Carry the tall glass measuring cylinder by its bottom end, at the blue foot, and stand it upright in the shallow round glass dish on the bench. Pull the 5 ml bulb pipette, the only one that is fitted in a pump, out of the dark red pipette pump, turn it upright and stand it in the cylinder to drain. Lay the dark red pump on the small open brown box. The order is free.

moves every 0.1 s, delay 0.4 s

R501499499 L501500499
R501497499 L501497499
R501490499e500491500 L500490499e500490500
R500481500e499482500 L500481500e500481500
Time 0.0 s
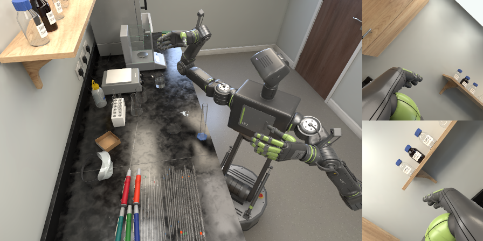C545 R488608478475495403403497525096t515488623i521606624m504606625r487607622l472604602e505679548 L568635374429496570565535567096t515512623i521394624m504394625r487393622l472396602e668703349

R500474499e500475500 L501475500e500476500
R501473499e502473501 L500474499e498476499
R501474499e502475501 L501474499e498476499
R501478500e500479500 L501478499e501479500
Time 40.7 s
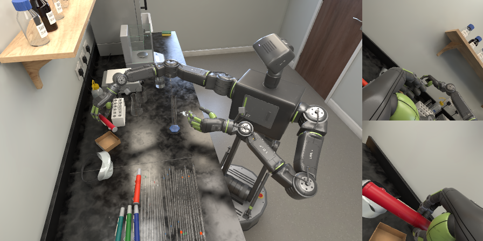C545 R392704455479594474432467434023t515530624i524567625m506567625r490543556l478541551e484666522 L515663430442501582582507557046t515484624i521423625m504423625r487422622l473420609e611689352

R501520499e496502493
R501512499e497501494
R502504499e498500496
hold
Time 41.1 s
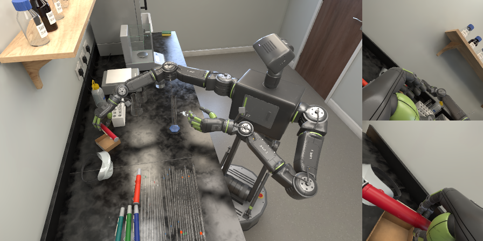C545 R391720454479594474432467434023t514530624i524567625m506567625r490543556l478541551e483669519 L515663430442501582582507557046t515484624i521423625m504423625r487422622l473420609e611689352

hold
Rt503518494
hold
hold
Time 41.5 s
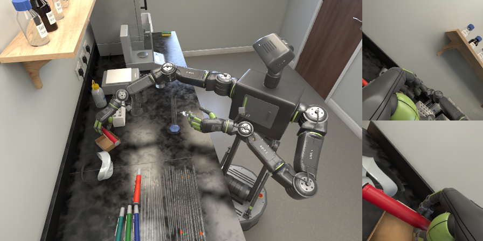C545 R391724454479594474432467435023t514530624i524567625m506567625r490543556l478541551e482669518 L515663430442501582582507557046t515484624i521423625m504423625r487422622l473420609e612689352

R502497500
R502496500
hold
hold
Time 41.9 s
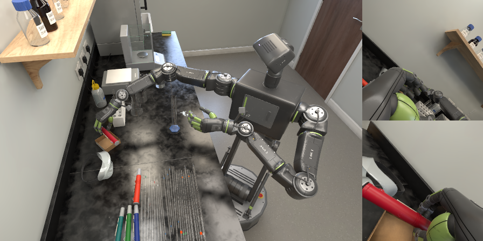C545 R391724454479594474432467435022t515530624i524567626m506567625r490543556l478541551e482669518 L515663430442501582582507557046t515484624i521423625m504423625r487422622l473420609e612689352

hold
R502502499
R500508499
R498514499501499501500
R498517499501498501500
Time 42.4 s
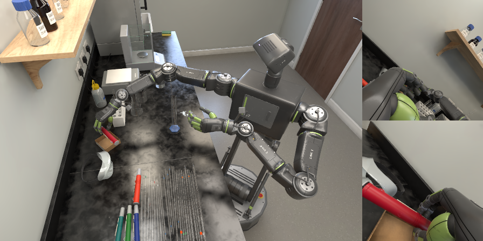C545 R391724454479594474432467435022t515530624i524567626m506567625r490543556l478541551e482669518 L515663430442501582582507557046t515484624i521423625m504423625r487422622l473420609e612689352

R499516499
R500512500
R501507500
R503503500
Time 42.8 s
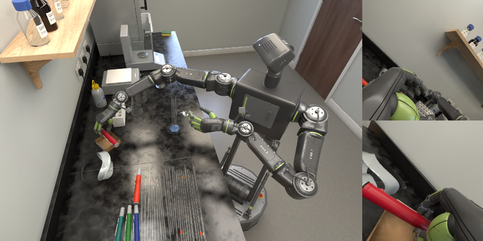C545 R390729454479594474433467434022t515530624i524567626m506567625r490543556l478541551e481670516 L515663430442501582582507557046t515484624i521423625m504423625r487422622l473420609e612689352

R503503500
Rt502513496i499493498m500495498
Rt501504499i500497499m500498499
Rt500499500i500501500m500501500
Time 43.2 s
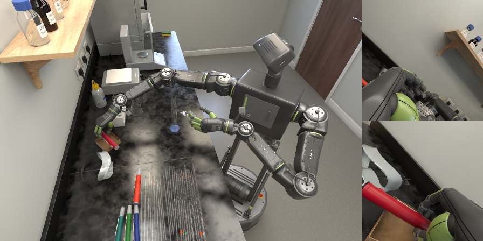C545 R390733453478594474434466433022t515530624i524567626m506567625r490543556l478541551e480673513 L516663430442500582582507557046t515484624i521423625m504423625r487422622l473420609e611689352

Rt500497500i500503500m500503500
Rt500496500i500505500m500505500
Rt500490500i500509500m500509500r500498504l500500503
Ri500506500m500506500r500499503l500499503
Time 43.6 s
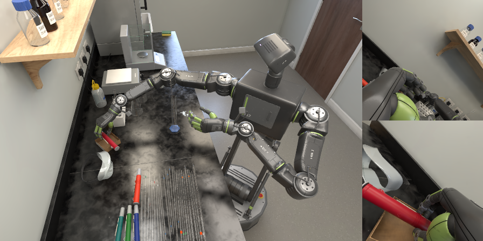C545 R389734453478594474434466433025t515528624i524568625m506568625r490543556l478541551e480674512 L515663430442501582582507557046t515484624i521423625m504423625r487422622l473420609e611689353

Rt500494500r500498507l501498506
Rr500500504l500499504
Rr500500504l500500503
Rr500500502l500500502
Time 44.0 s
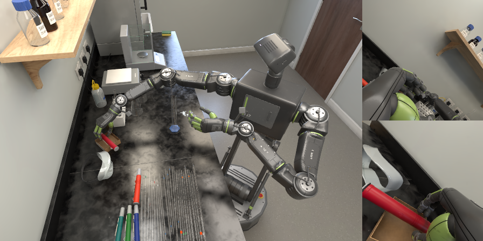C545 R389734453478594474434466433038t515522624i524575626m506575625r490542558l478541552e480674512 L515663430442501582582507557046t515484624i521423625m504423625r487422622l473420609e611689353

Rr500500502
hold
Rr500500502l500500501
Rm500500501r500499501
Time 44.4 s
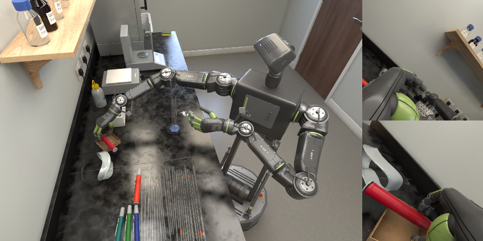C545 R389734453478594474434466433043t515518624i524576626m506576625r490541563l478540557e480674512 L515663430442501582582507557046t515484624i521423625m504423625r487422622l473420609e611689353

Rr500499501l501500501
R502500501
R502498501e501504502
R502494501
R502488502
R504480502
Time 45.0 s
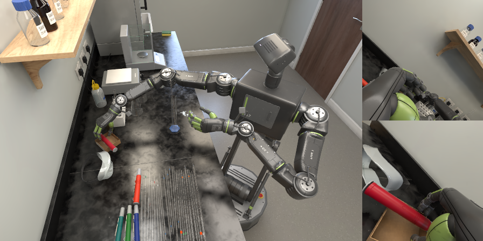C545 R389734453478594474434466433043t515518624i524576626m506576626r490540566l479539559e480674512 L515663430442501582582507557046t515484624i521423625m504423625r487422622l473420609e611689353

R507475503
R508467506
R509461507
R510457507
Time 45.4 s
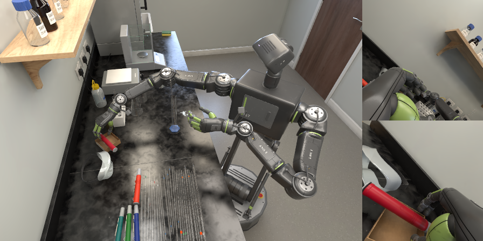C545 R389730454479594474434467433043t515518624i524576626m506576626r490540566l479539559e481673515 L515663430442501582582507557046t515484624i521423625m504423625r487422622l473420609e611689352

R510456505
R508464503
R506475502
R504487501
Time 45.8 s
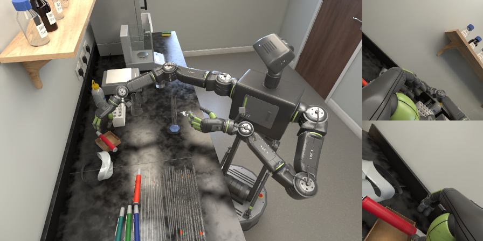C545 R392717456479594474434467433043t515518624i524576626m506576626r490540566l479539559e483670520 L515663430442501582582507557046t515484624i521423625m504423625r487422622l473420609e612689352

hold
hold
hold
R502498500
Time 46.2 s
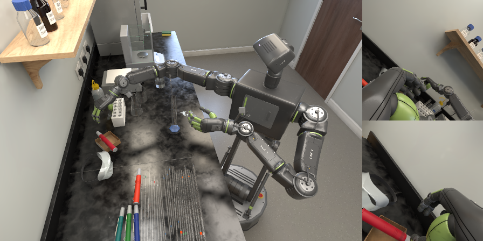C545 R394704457478594474434466433043t515518624i524576626m506576626r490540566l479539559e485668524 L515663430442501582582507557046t515484624i521423625m504423625r487422622l473420609e611689352

hold
hold
hold
hold
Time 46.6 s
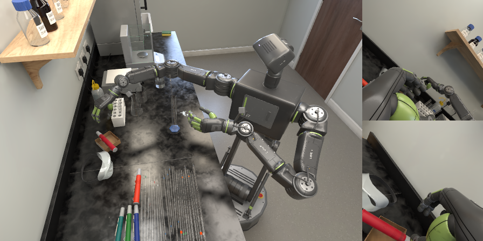C545 R394704457479594474434467433043t515518624i524576626m506576626r490540566l479539559e485668525 L515663430442501582582507557046t515484624i521423625m504423625r487422622l473420609e611689352

hold
hold
hold
hold
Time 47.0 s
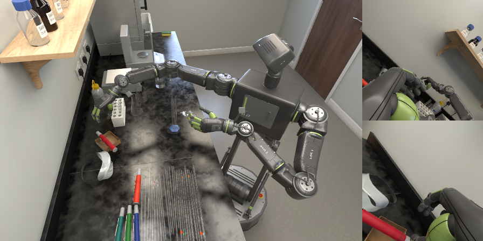C545 R394704457479594474434467433043t515518624i524576626m506576626r490540566l479539559e485668525 L515663430442501582582507557046t515484624i521423625m504423625r487422622l473420609e611689352

done
